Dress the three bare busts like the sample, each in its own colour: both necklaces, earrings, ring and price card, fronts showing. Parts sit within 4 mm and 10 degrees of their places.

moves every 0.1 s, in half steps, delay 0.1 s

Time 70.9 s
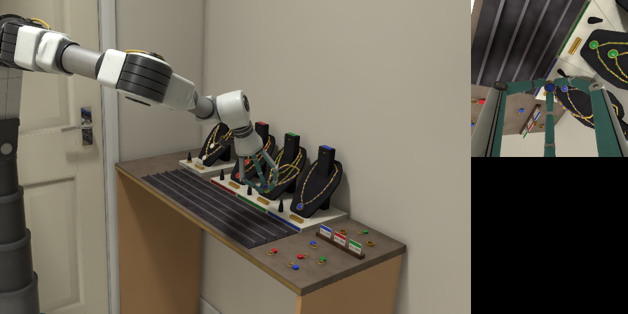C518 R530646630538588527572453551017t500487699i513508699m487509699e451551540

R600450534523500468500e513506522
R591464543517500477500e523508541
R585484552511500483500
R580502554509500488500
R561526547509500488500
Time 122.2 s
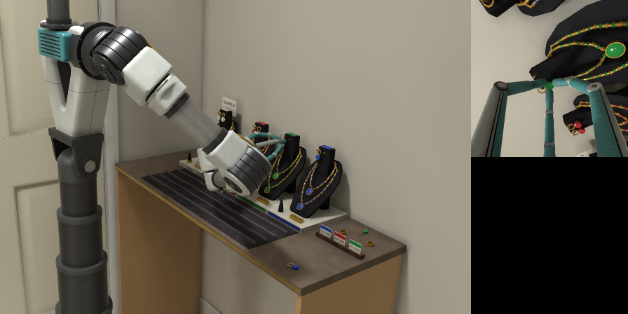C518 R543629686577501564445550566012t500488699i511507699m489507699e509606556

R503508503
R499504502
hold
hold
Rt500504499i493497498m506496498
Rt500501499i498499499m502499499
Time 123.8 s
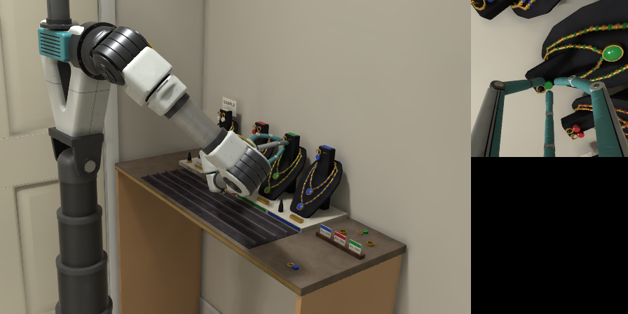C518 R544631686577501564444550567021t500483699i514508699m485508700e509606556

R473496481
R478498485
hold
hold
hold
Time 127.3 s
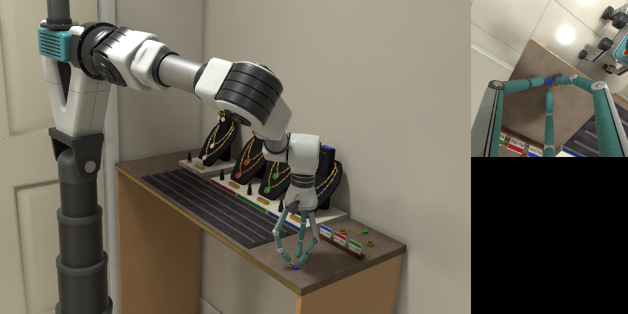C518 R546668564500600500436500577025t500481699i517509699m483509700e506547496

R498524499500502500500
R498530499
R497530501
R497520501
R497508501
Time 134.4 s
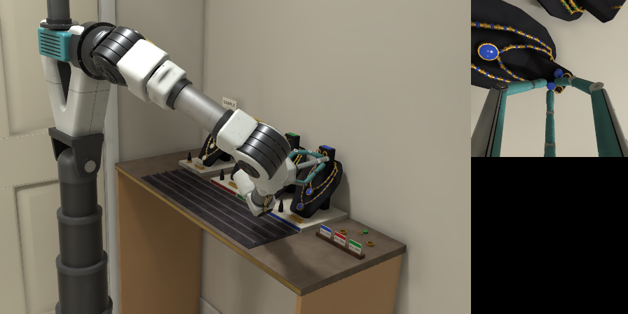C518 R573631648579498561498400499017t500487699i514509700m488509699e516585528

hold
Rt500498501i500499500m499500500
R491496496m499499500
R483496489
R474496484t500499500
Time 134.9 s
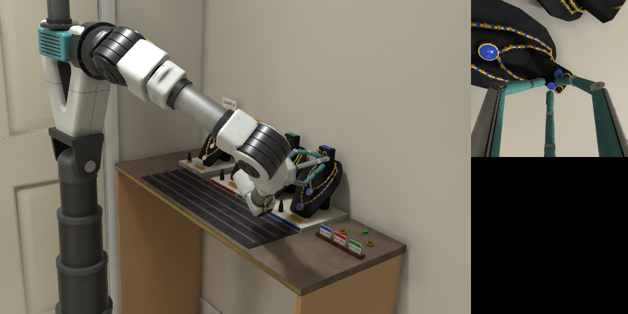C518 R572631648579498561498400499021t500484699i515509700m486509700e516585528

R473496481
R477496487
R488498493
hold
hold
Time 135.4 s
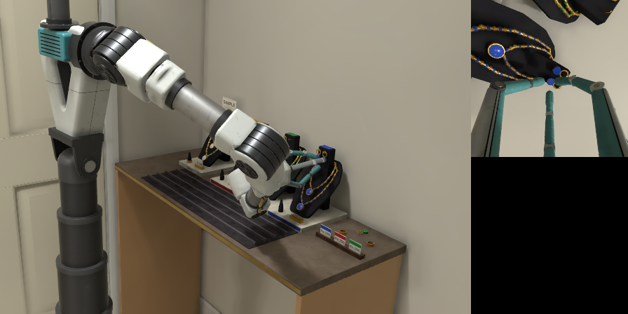C518 R568631645579498561498400499021t500483699i515509700m485509700e515585525

hold
R493498491496500511500t500497500i503501500m497501500
R487500482491502524500t500495500i504502500m496502500
R494504472484502543500
R502512467478504558500e505428448
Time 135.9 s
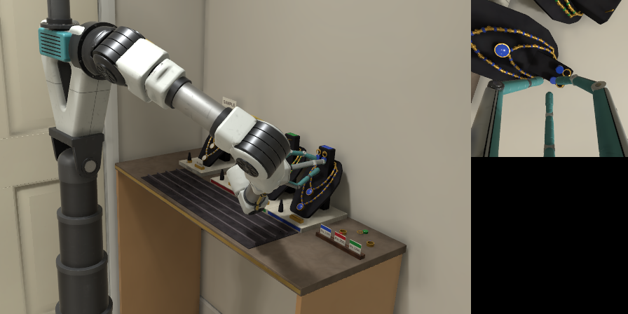C518 R568632643579507561507400503028t500479699i518510700m482510700e515583523

R516518463474506567500e507418453
R523524462472508573500
R529526464472510573500
R531528465473512571500
R534530466472514568500
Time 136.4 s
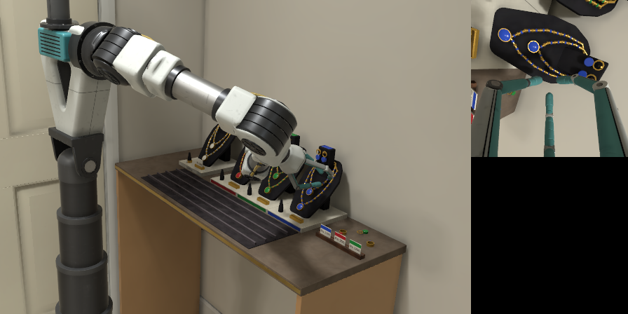C518 R572640634566556550554418519031t500478699i519511700m481510700e516568515

R537534465469516565500
R544538463467518564500
R552546460464520566500
R559558458464520566500
R557572462462520565500e545508624
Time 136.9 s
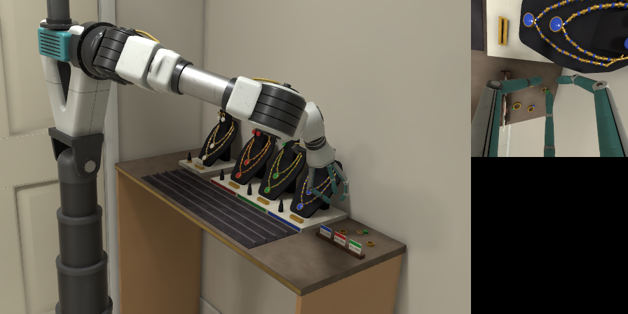C518 R581652624535590526588458525031t500478699i519511700m481510700e521561522

R546578470465520559500e540518642
R527570487469516548500
R510552495477512532500
R500528500487508517500
R495510496493504506500
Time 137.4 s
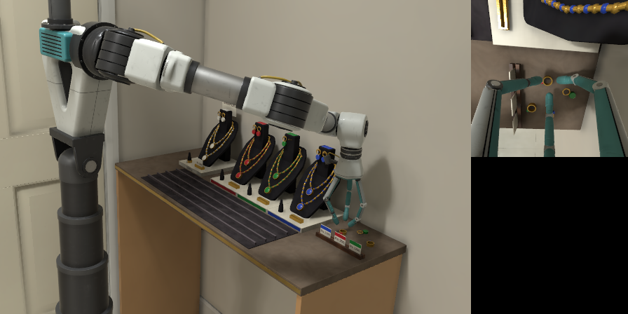C518 R588667618501600502598499518031t500478699i519511700m481511700e529564549

hold
hold
hold
R497512501
R498526499
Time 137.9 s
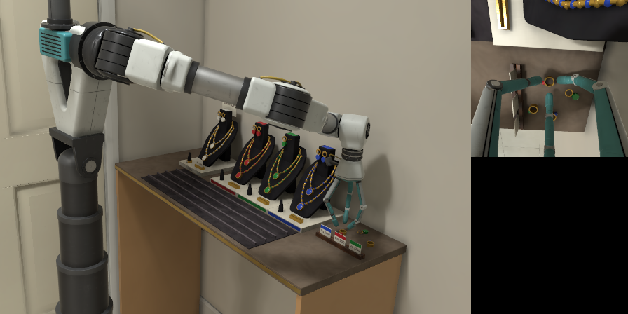C518 R587668618500600500598500517031t500478699i519511700m481511700e529565552

R496534499501500498500
R498530499
R496518499
hold
R496502499
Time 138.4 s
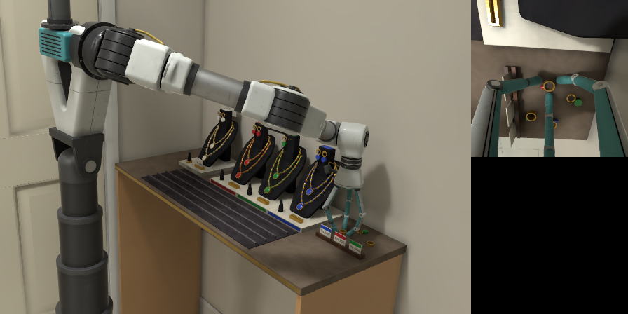C518 R587674618500600500598500518030t500478699i519511699m481510699e528568553

hold
Rm499501500
Rt500502500i498499500m502499500
Rt500504500i496498500m504498500
hold
Rt500504500i496498500m504498500
Rt500504500i496498500m504498500
Rt500504500i496498500
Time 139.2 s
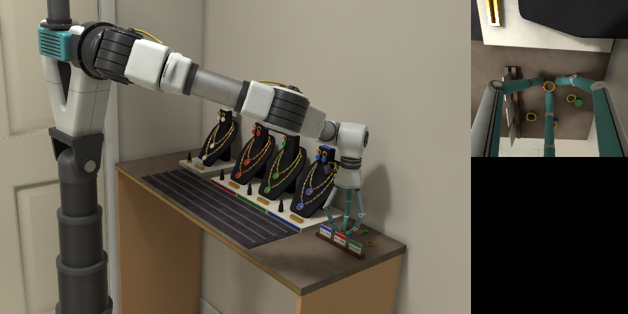C518 R587674618500600500598499517023t500481699i516509699m485509699e528568553

Rt500504500i496498500m504498500
Rt500501500i500499500m501500500
Rt500504499i495497498m506497498
Rt500507498i491495497m509495497
hold
hold
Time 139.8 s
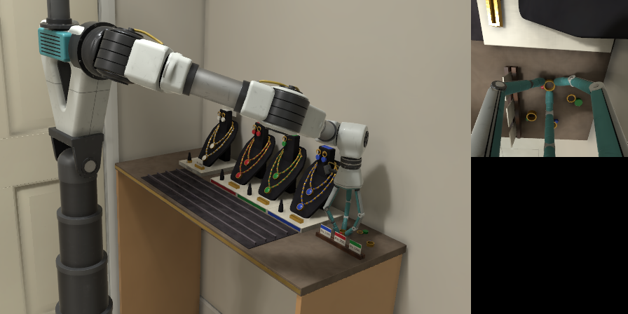C518 R587674618500600500598500517017t500484699i513508699m487507699e528568554

R498498499
R498480499
R498462499
R498460499
hold
hold
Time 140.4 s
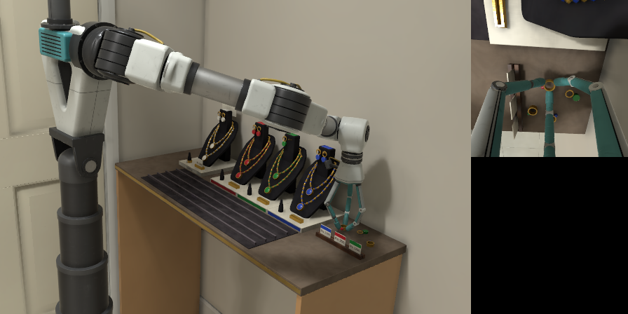C518 R588670617500600500598499517017t500485699i513508699m487507699e529567552

hold
hold
R493468502
R483442504500504500500e505474487
R460422515500506500500
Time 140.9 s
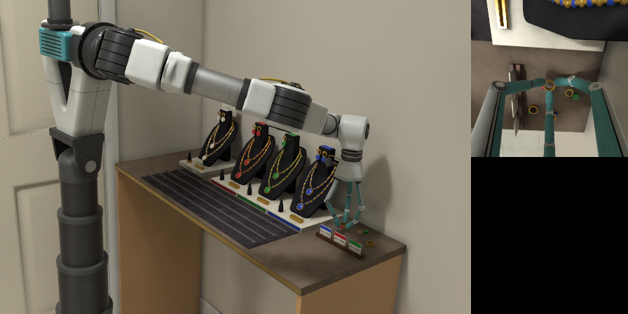C518 R587667618500600500598500517017t500485699i513508699m487507699e529566551

R431424525500510500500
R400436539500510500500
R377450547500512500500
R366464554499512502500e499492487
R361474556499514502500e501494498
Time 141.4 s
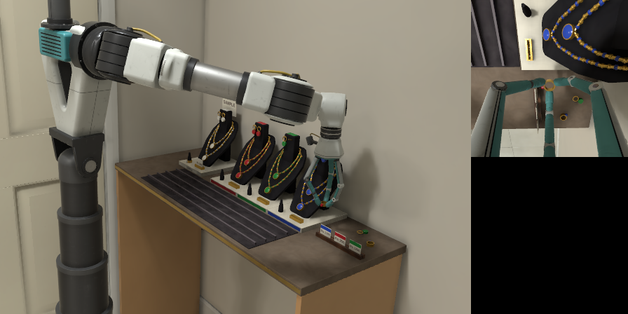C518 R569654625501600500599499510017t500485699i513508699m487507699e529560544

R363482561499512502500
R367486569499512502500
R371488579499510502500
R380490591499510502500
R387490600500510500500e505516581
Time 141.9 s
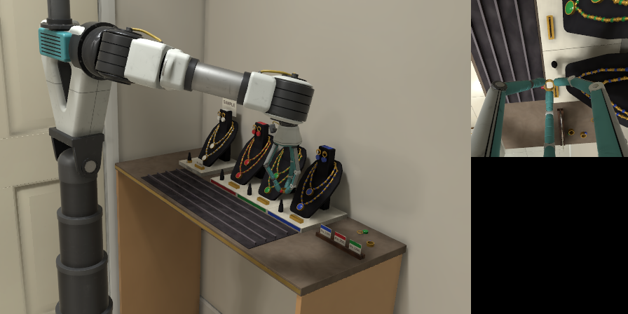C518 R541650639501600500600499501017t500485699i513508699m487507699e529561548

R395492608502510501500e502516595
R403492615502508501500e498514606
R409494620501508503500e491516619
R416496624e484516620
R421496628500506500500e476514626
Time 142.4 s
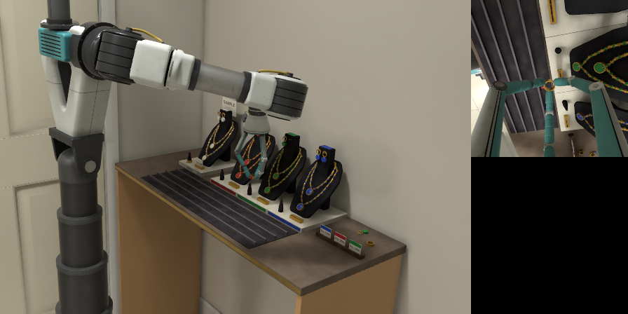C518 R519649663500600500600500494017t500485699i513508699m487507699e529564570

R425498630501506498500e467516626
R429502631503506499500e458512632
R430506632503506499500
R431512630502506501500
R436522617502506501500
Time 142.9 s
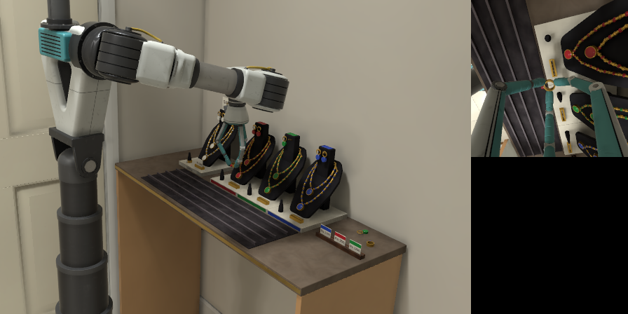C518 R504650692500600500599500490017t500485699i513508699m487507699e521567599

R445534599
R464542566
R480544535501502498500
R493532512
hold
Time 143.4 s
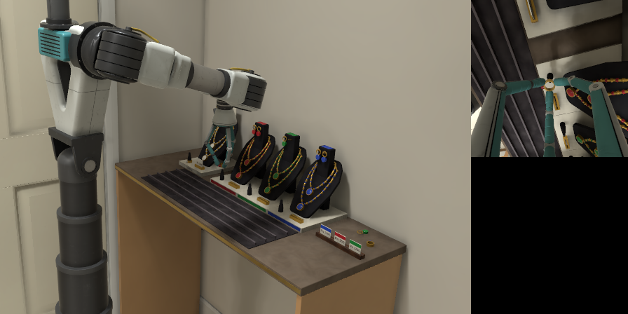C518 R495658709500600500599500487017t500485699i513508699m487507699e509572618

R497504501503500499500
R496498499
R496498499
hold
R497500501
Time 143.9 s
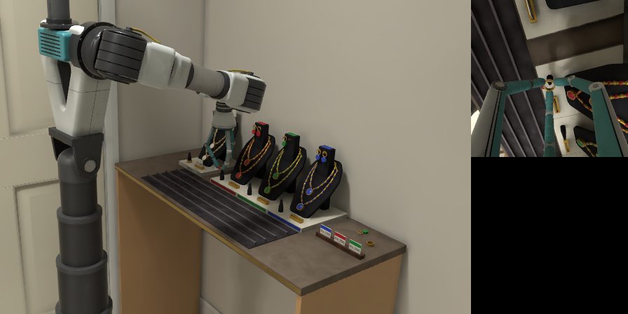C518 R495660709500600501599500487017t500485699i513508699m487507699e508573618

R498510499e498498506
R498524499
R500536500
R498544499
R498542499
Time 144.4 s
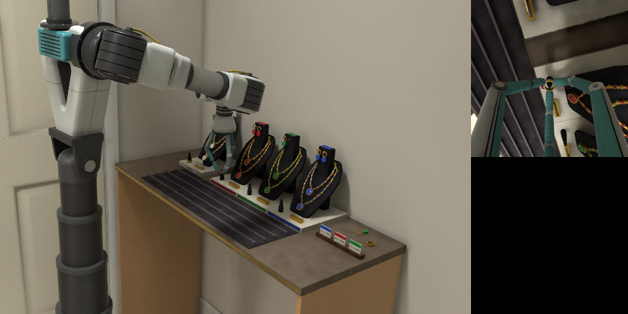C518 R495664709500600501599500487017t500485699i513508699m487507699e508574618

R498532499
R496520500
Rt500504499i494496498m506496498
R498500499500500500500t500501499i498499499m502499499
Rt500499500i501500500m499500500
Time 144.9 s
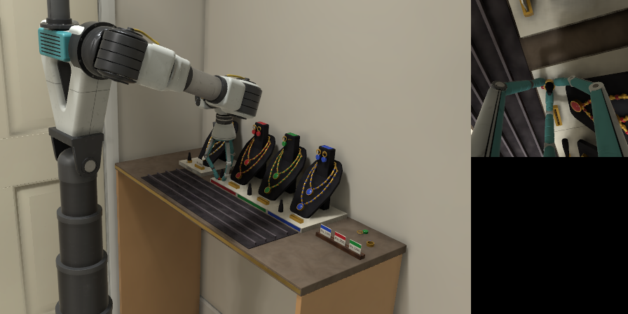C518 R495670709500600501599500487017t500485699i513508699m487507699e506578619

R498496499t500499500i501501500m499501500
Rt500498500i502501500m498501500
Rt500498500i502501500m498501500
Rt500496500i503502500m497502500
Ri503502500m497502500
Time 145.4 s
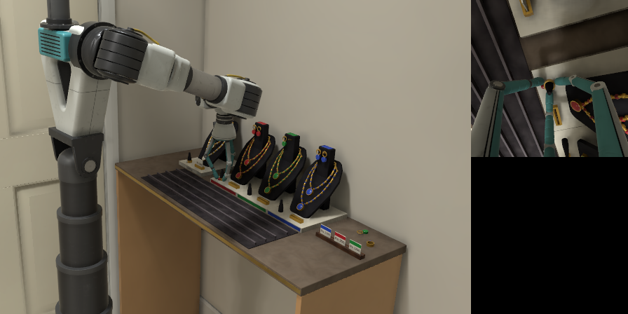C518 R495670709500600501599500487023t500482699i516509699m485509699e506578619

Ri502501500
hold
Ri501500500
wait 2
R498478499
R498456499
R498442499
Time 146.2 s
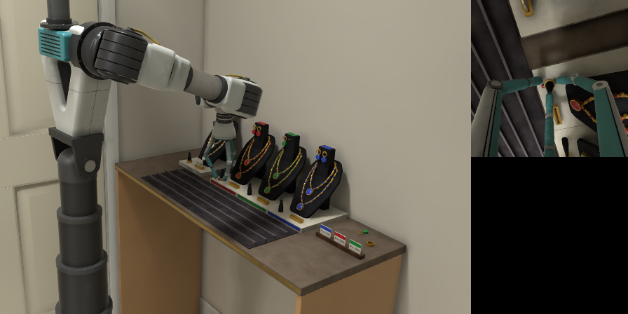C518 R495668709500600501599500487029t500479699i519511699m482511699e506577619

R496446499
R496464499
hold
hold
hold
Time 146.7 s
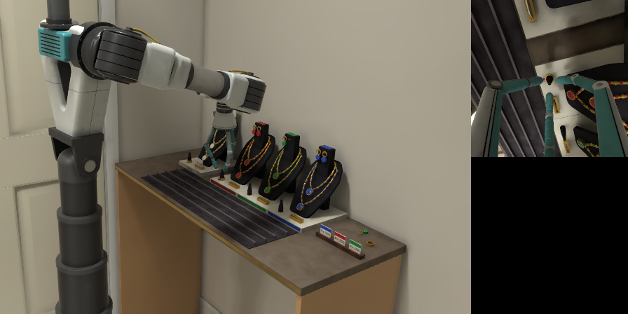C518 R495660709500600501599500487029t500479699i519511699m482511699e508574618

R503484493e508488495
R512472481500502500500e520482482
R530466454500506500500e539480455
R546470425500508500500e552484426
R565474398500510500500e561488401
R575478383500510500500e561490386
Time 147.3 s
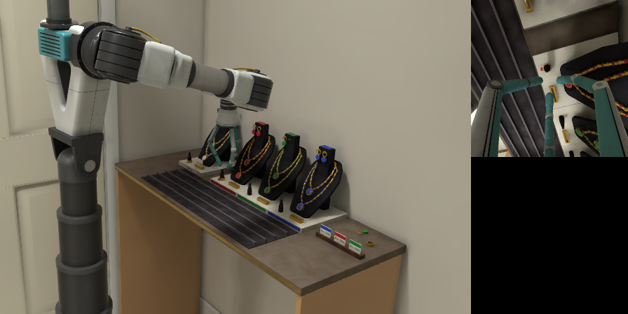C518 R500656702500600501599500484029t500479699i519511699m482511699e514570611

R581484377498510499500e555488378
R582488375497510501500e547486377
R582492375497510501500e538486378
R583492378497510501500e530486377
R587494379498510499500e522484380
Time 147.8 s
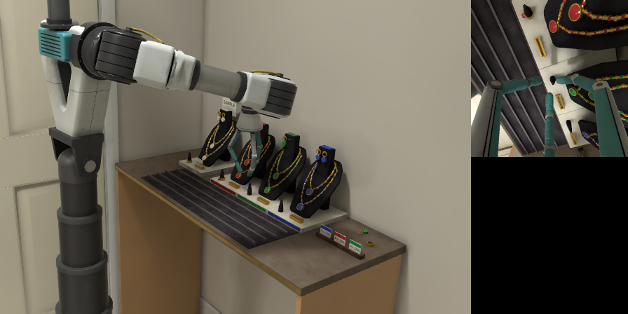C518 R518653676500600501597500477029t500479699i519511699m482511699e526568585

R590494382500510500500e516482386
R593496386500510500500e509482392
R597498387498510499500e504482401
R602500391498508499500e499484412
R605502394498508499500e496488421
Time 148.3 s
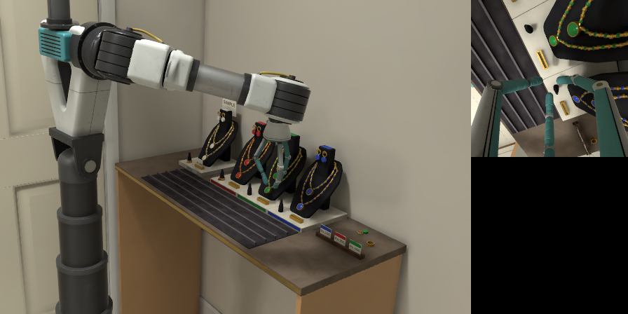C518 R538652650500600501595500470029t500479699i519511699m482511699e530564560

R608504398500508500500e494490431
R611506401500508500500e494486442
R616506405500508500500
R618508410499506497500
R619510413499506497500
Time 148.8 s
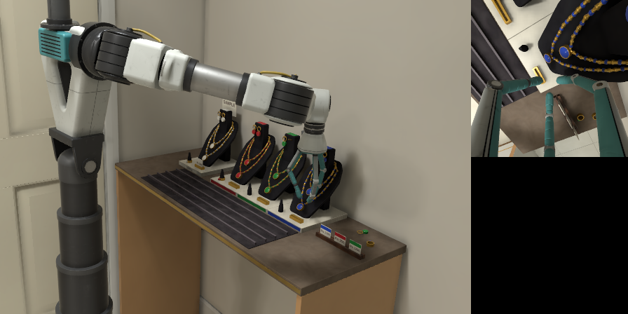C518 R563654628499600501593501464029t500479699i519511699m482511699e529561545

R620514415499506497500
R621518413499506497500
R618524416498506499500e502510529
R607532423499506497500e507516543
R591540436501506498500e505518553
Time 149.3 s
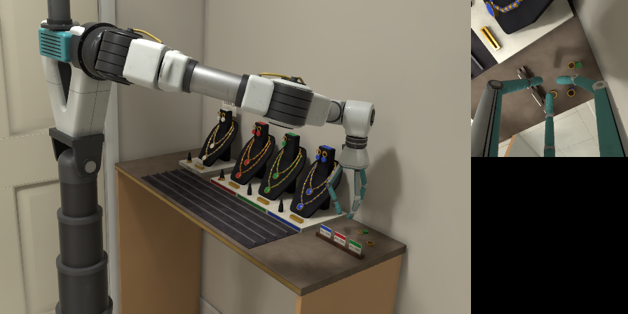C518 R590658609499600500592501460029t500479699i519511699m482511699e529562544

R560548454e503530553
R533548474e499530547
R511532489
R500514496
hold
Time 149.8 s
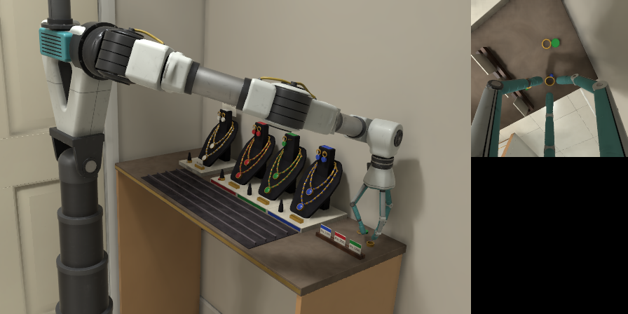C518 R604668600499600500590501457029t500479699i519511699m482511699e529566553

hold
hold
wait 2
R495496502
hold
hold
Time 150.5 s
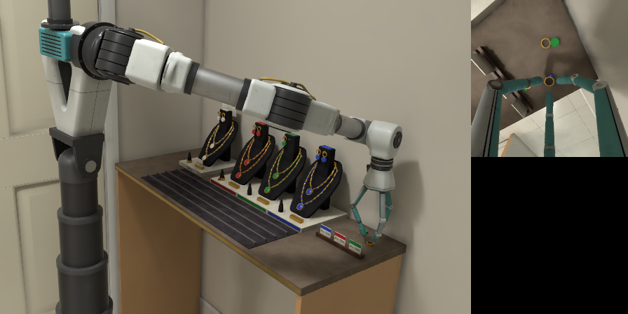C518 R604668600500600500590500457029t500479699i519511699m482511699e529566553

R494510500
R494522500
R494532500
R496530499
R496518499
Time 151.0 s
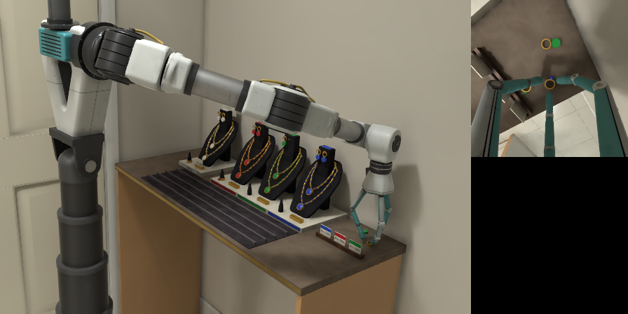C518 R604672600500600500590500457029t500479699i519511699m482511699e529568554

hold
hold
R494500500m499500500
Rt500502500i498499500m502499500
Rt500504500i496498500m503498500
Rt500504500
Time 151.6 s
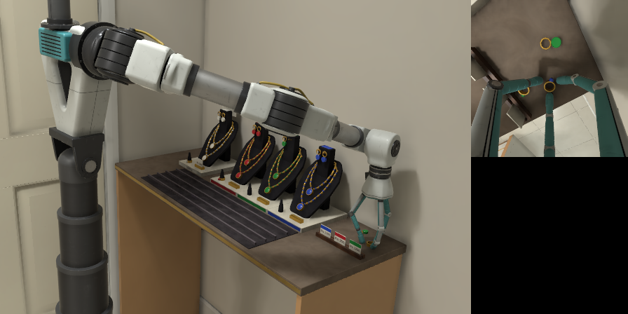C518 R604674600500600500590500457028t500480699i518511699m482510699e528569555

Rt500504500i496498500m503498500
Rt500504500i496498500m503498500
Rt500504500i496498500m503498500
Rt500505500i496498500m503498500
Rt500502499i497498499
Rt500506498i492495497m508495497
Ri491494497m509495497
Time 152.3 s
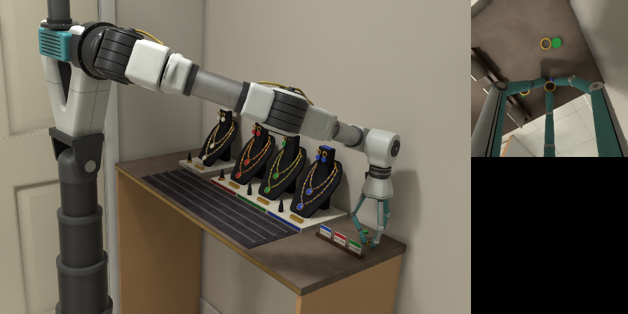C518 R604674600500600500590500457019t500486700i514509700m486508700e528570555

Rt500507498
hold
R496496500
R496478500
R496462500
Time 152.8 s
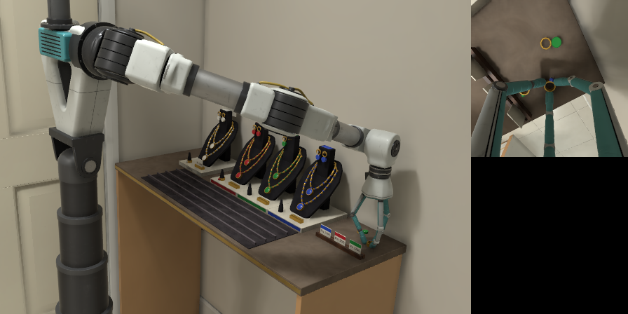C518 R604674600500600500590500457017t500486699i513508699m486508699e528570555

R496460499
hold
hold
hold
hold
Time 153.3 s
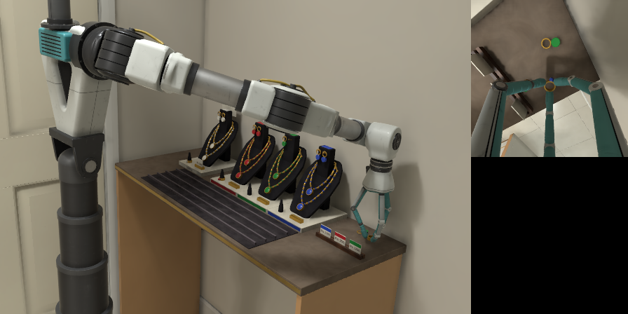C518 R604670600500600500590500457017t500486699i513508699m486508699e529567553

R490480505498484499500
R484466509498466499500
R466456521500444500500
R449458532500432500500
R434462543500422500500e503480475
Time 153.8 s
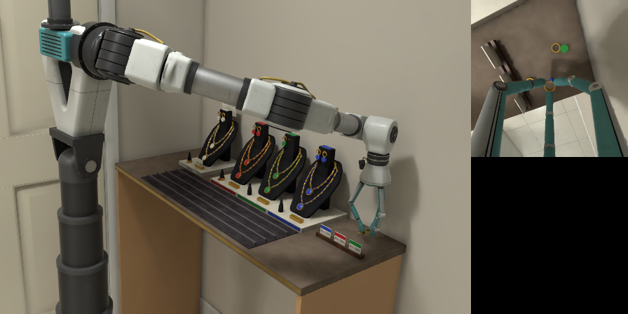C518 R601665602500600500598500478017t500486699i513508699m487508699e529565550

R426468553500418500500i491496497e501482481
R420474557499416502500e499488487
R416476558499418502500e499494491
R415478560499418502500e500492496
R415478560499418502500e500494500
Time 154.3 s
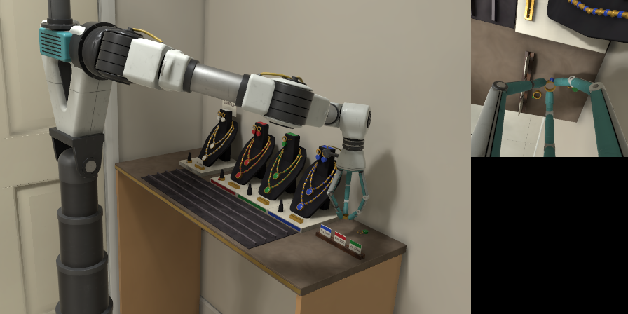C518 R585659614501600500592500539017t500486699i513508699m486508699e529562544

R414478562501416503500e502492505
R414478562501416503500
R415478560500416500500
R415478560500418500500
R415478560500418500500
